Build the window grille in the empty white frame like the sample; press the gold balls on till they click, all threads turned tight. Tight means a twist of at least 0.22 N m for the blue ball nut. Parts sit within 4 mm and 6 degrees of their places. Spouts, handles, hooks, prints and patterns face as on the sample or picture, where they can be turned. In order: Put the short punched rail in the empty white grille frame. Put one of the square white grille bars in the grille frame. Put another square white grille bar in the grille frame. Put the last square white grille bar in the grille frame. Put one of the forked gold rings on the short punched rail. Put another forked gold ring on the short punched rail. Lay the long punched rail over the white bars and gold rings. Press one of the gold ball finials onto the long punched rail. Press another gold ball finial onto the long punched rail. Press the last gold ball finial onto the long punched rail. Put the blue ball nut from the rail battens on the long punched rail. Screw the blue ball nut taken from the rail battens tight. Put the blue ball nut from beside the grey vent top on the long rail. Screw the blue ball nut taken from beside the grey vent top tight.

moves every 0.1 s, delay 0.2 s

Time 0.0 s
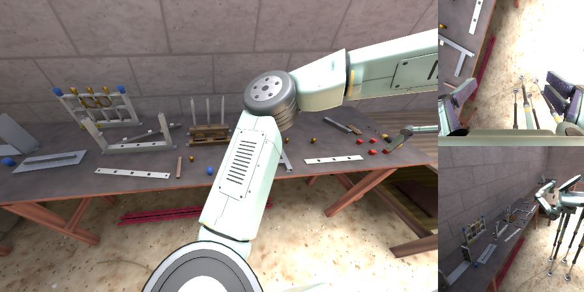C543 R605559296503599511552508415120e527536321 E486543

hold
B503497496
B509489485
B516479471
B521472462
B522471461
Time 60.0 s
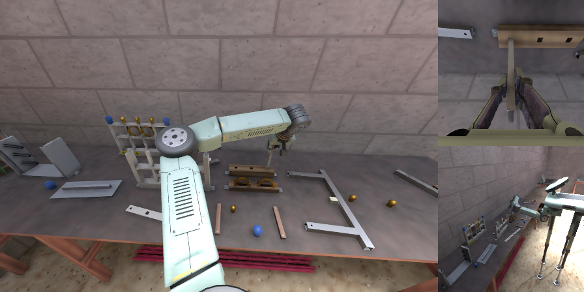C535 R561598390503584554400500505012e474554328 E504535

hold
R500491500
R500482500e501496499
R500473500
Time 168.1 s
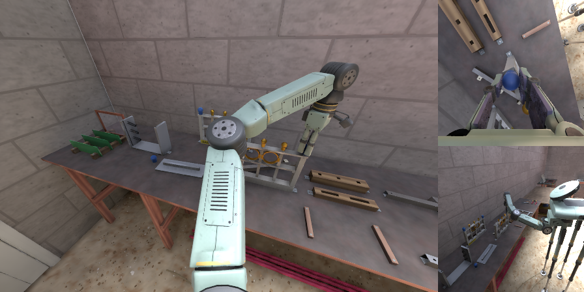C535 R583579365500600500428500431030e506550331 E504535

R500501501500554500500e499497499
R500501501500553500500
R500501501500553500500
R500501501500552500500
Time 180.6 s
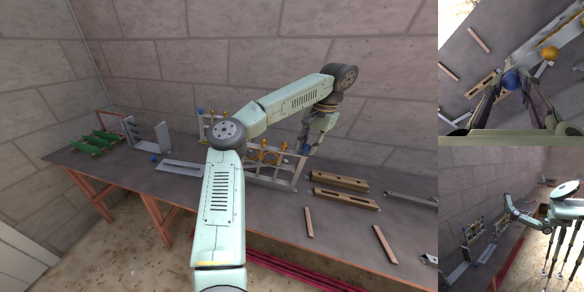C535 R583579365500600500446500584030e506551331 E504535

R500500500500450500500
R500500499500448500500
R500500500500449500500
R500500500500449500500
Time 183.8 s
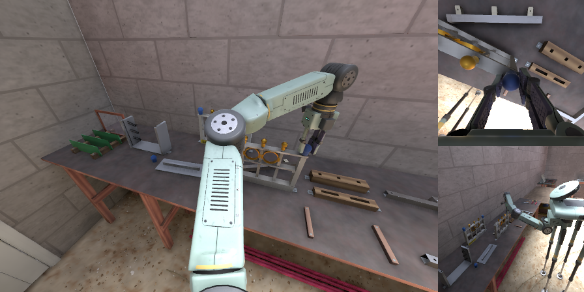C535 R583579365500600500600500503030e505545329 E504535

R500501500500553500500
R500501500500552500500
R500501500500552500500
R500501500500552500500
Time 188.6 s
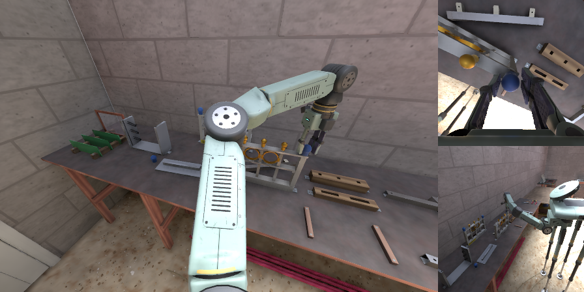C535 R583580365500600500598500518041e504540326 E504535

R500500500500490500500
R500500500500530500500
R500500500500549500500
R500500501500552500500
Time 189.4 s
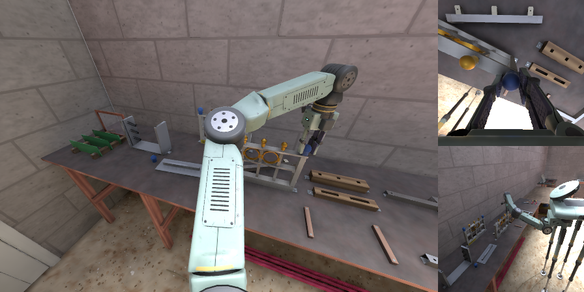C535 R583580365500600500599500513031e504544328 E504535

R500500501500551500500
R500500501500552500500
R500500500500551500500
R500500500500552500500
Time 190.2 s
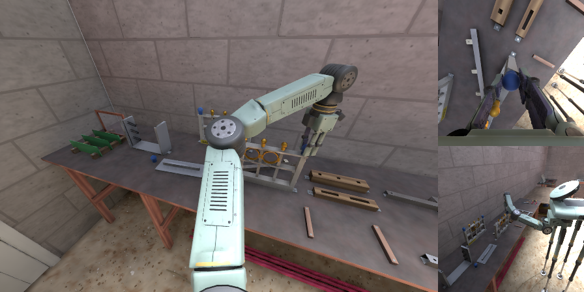C535 R583580365500600500504500400030e505550331 E504535

R500501501500552500500
R500501501500552500500
R500501501500553500500
R500501501500551500500e500498500
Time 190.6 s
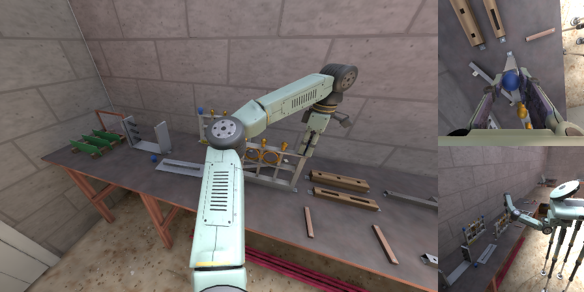C535 R583580365500600500433500426030e505550331 E504535

R500501501500552500500e499494498
R500501501500553500500
R500501501500552500500
R500501501500551500500
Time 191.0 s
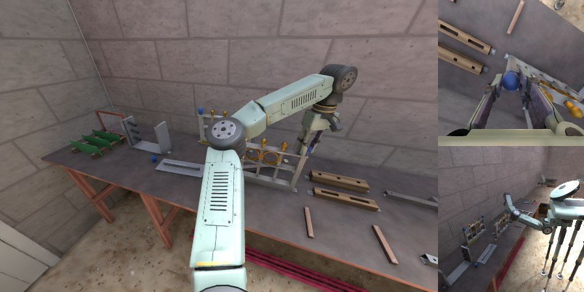C535 R583580365500600500400500495030e505550331 E504535

R500501501500552500500
R500501501500549500500
R500501501500530500500
R500501501500512500500
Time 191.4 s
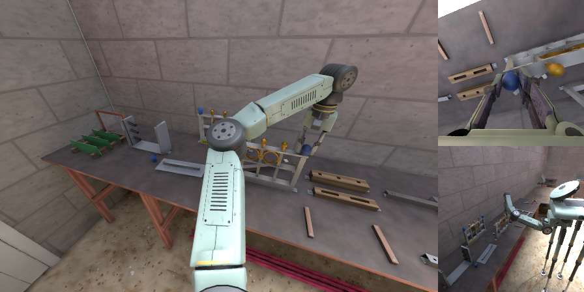C535 R583580365500600500425500566030e506552332 E504535

hold
hold
R500501501500477500510
R500501501500456500500
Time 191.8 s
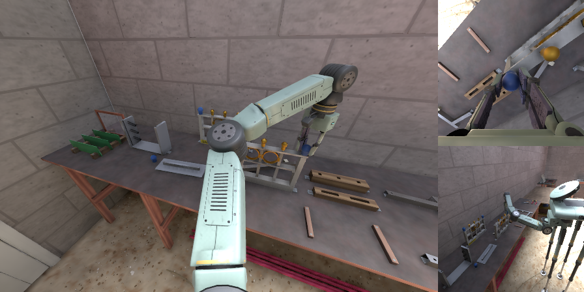C535 R583580365500600500446500584030e506553332 E504535

R500501501500448500500
R500500500500447500500
R500499500500448500500
R500499500500448500500
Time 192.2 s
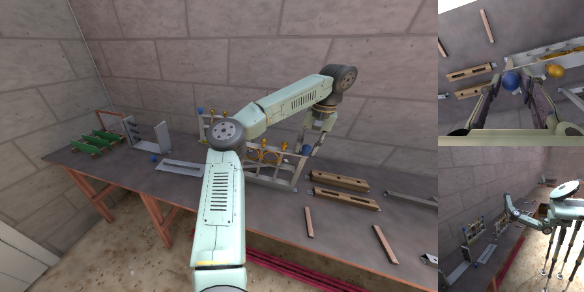C535 R583580365500600500412500547041e506551331 E504535

R500500500500448500500
R500500500500449500500
R500500500500448500500
R500500500500448500500
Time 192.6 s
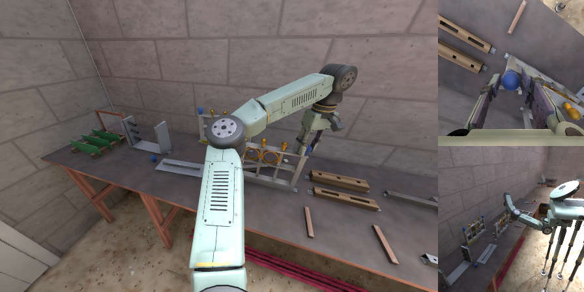C535 R583580365500600500402500481041e505549330 E504535

R500500500500449500500
R500500500500448500500
R500500500500447500500
R500500500500448500500
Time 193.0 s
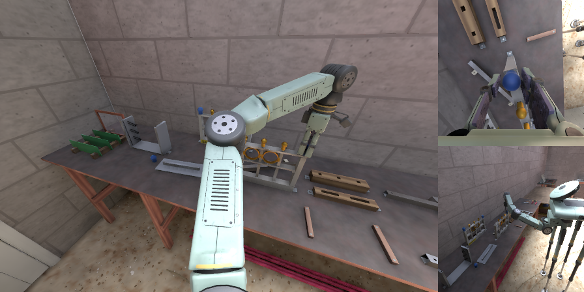C535 R583580365500600500451500413041e505545329 E504535

R500499500500448500500
R500500500500449500500
R500500500501449500500
R500500500500449500500e498500500
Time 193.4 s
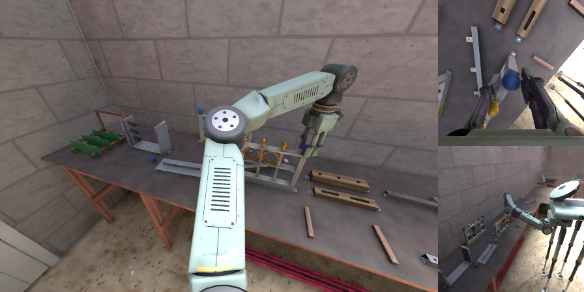C535 R583580365500600500528500404041e504542327 E504535

R500500500500448500500
R500501500500448500500e499498499
R500500500500448500500e499502501
R500499500500449500500
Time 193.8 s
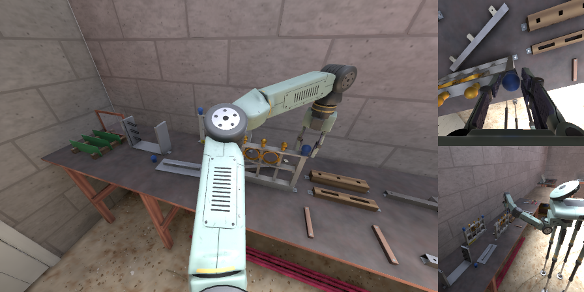C535 R583580365500600500587500451041e504540327 E504535

R500500500500449500500e500497498
R500500500500449500500e500503501
R500500500500449500500
R500500500500456500460e500500500
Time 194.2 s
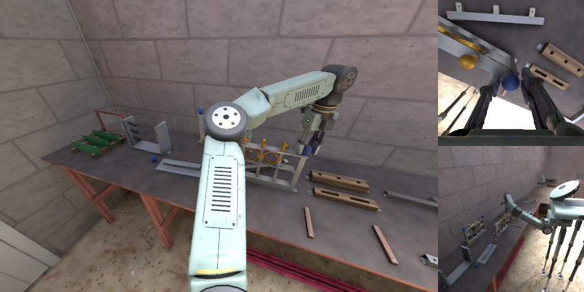C535 R583580365500600500596500527041e504540326 E504535

R500500500500491500500
R500500500500530500500
R500500500500548500500
R501500500500552500500
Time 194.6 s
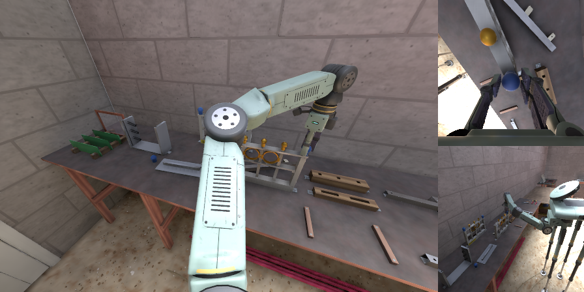C535 R583580365500600500571500570036e504541327 E504535

R501500500500553500500
R501500500500553500500
R500500500500553500500
R500500500500552500500
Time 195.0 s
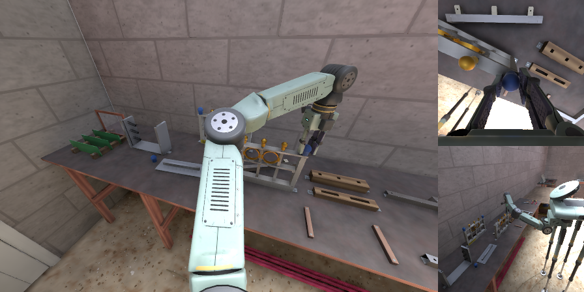C535 R583580365500600500600500503031e504544328 E504535

R500500500500552500500
R500500500500552500500
R500500500500552500500
R500500500500551500500
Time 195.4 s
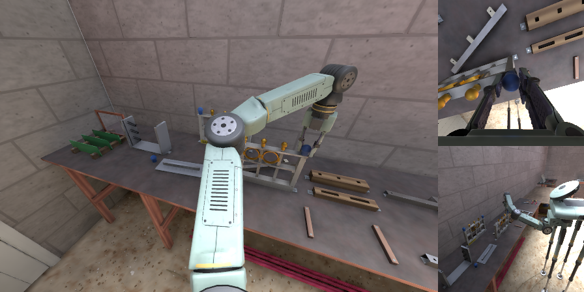C535 R583580365500600500573500432030e505548330 E504535

R500500500500552500500
R500500500500551500500
R500500501500551500500e500499500
R499500501500551500500
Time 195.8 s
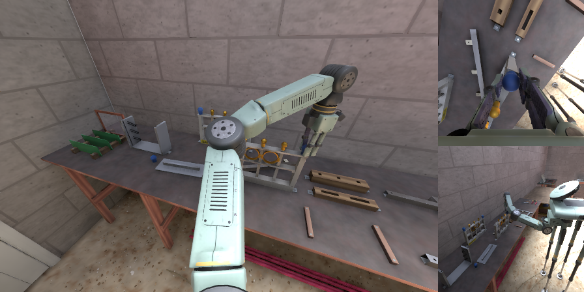C535 R583580365500600500503500400030e505550331 E504535

R499500501500551500500
R500500501500552500500
R500500501500553500500e500498499
R500500501500553500500e499493497
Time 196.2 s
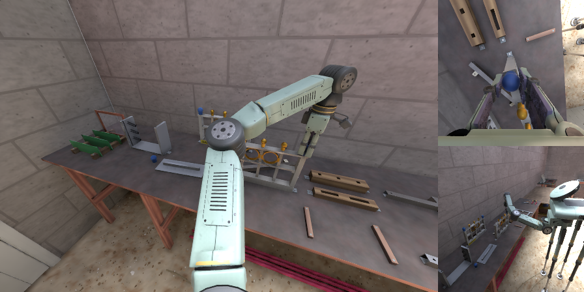C535 R583581365500600500433500426030e505551331 E504535

R500500501500554500500
R500500501500554500500
R500500500500554500500
R500500500500555500500
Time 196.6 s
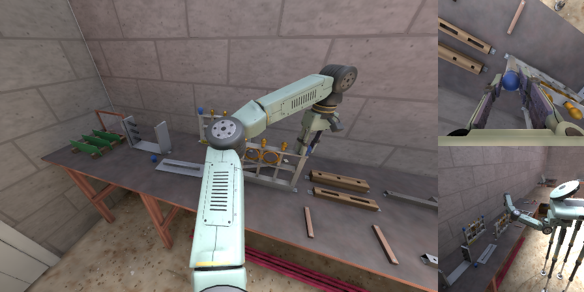C535 R583580365500600500400500493031e505550331 E504535

R500500501500553500500
R500500501500549500500e498494498
R500500500500532500500
hold
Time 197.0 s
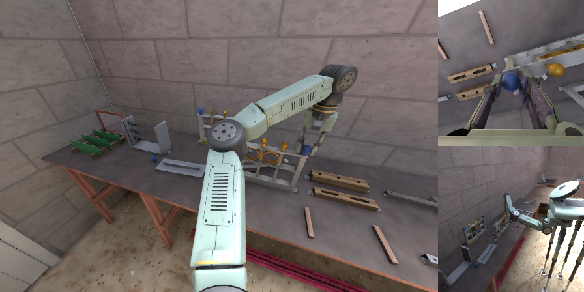C535 R583580365500600500424500566031e506553332 E504535

R500500501
hold
R500500501500502500516
hold
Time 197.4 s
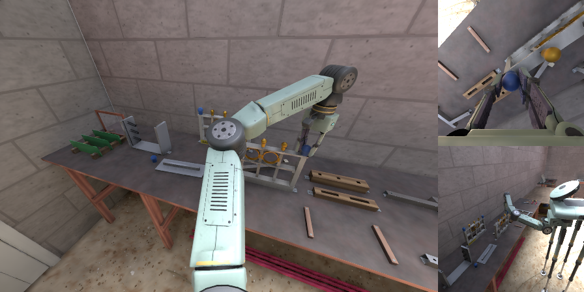C535 R583581365500600500445500583030e506551331 E504535

hold
hold
hold
hold
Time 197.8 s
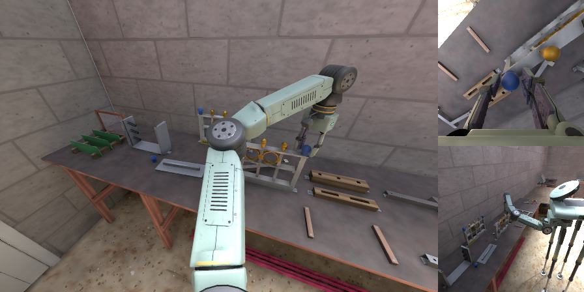C535 R583581365500600500446500584042e506551331 E504535

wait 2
R500491500
R499481500501499500512
R492473501501498499500
R482470504502496499500
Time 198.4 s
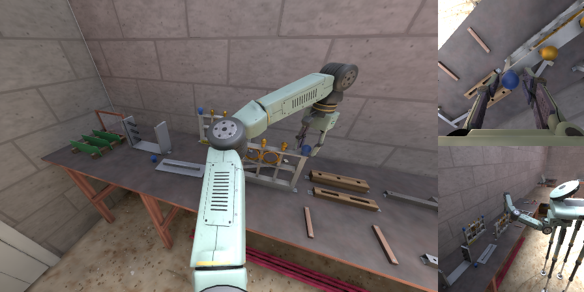C535 R583578365500600500446500584047e506550331 E504535

R467473508503493499500
R457480510504490499500
R451483511504488499500
R450484512505488499500
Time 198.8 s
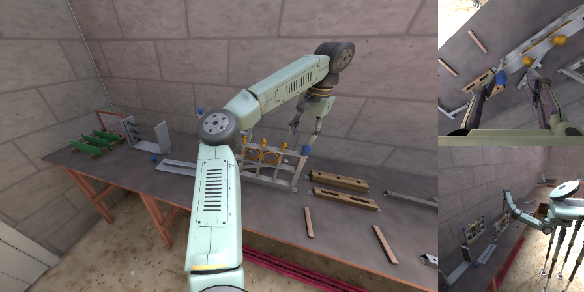C535 R575568366501600503441498581059e501545329 E504535

R450487512505489499500
R448492512505488499500
R448498512505488499500
R449503512505488499500
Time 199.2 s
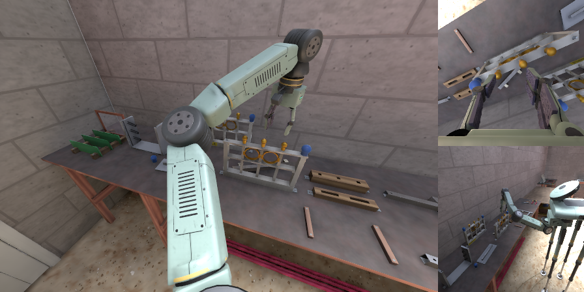C535 R551560372502599512426493567059e483542325 E504535

R449508512505488499500
R448512512505488499500
R450517511504488499500
R451520511504488499500
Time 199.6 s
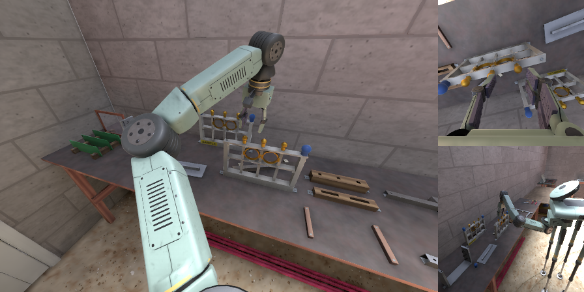C535 R528562377501598520415490552059e464543319 E504535

R452522511505488499500
R452522511505488499500
R451523511505489499500
R452522511505489499500
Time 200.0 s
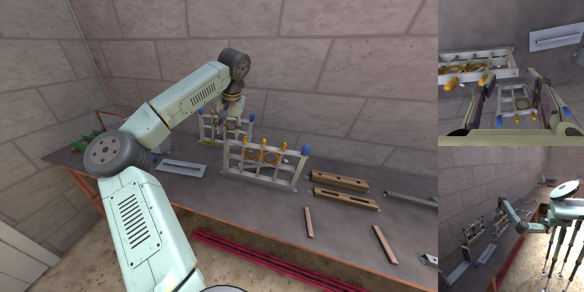C535 R509570381499597526408489537059e448549311 E504535

R453522511505489499500
R452522511505488499500
R452522511505488498500
R452523511505488499500
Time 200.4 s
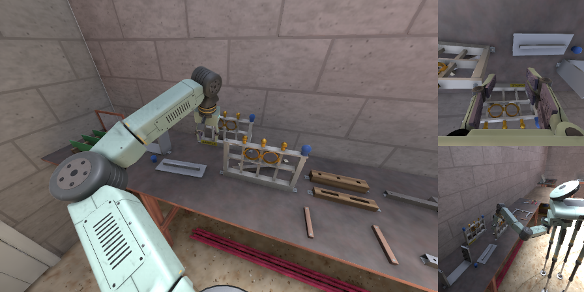C535 R486581386495594534402489517059e436557303 E504535

R453522510505489499500
R453522510505489499500
R452522510505489499500
R452522511505489499500e489519487
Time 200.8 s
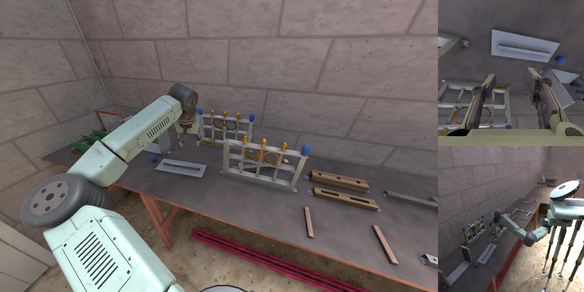C535 R464591391491592539400491499059e428564294 E504535

R452522511505488499500e491519489
R453522511505488499500e492519489
R453522510505489499500
R451523510505488499500
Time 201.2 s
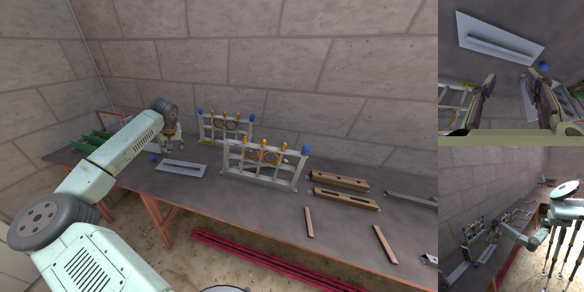C535 R446599395486589543402493483059e423572288 E504535

R453522511505488499500
R453523511505489499500
R458524512505491499500
R464526514504492499500
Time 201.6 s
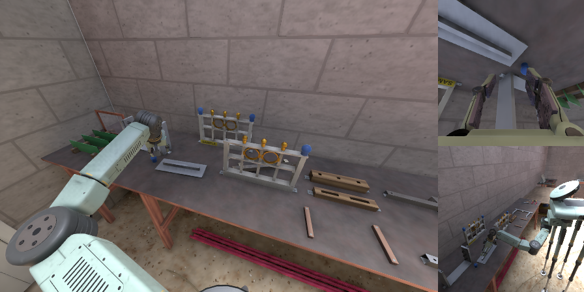C535 R422610400480586547407497464059e420579285 E504535

R478523513502495500500
R491516510
R497508506
hold
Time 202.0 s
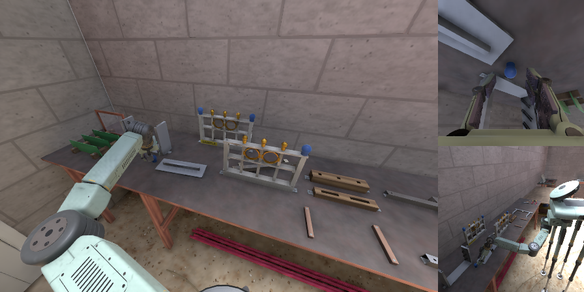C535 R409621405476584548411500455059e421584286 E504535

hold
hold
hold
hold
hold
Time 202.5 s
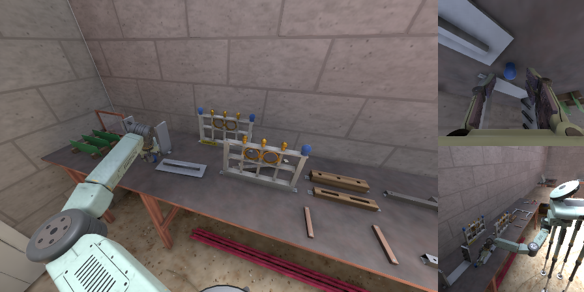C535 R409622406476584548410500455059e421585287 E504535

R501499500
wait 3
R498507506501500500489
R496513511
R495518513
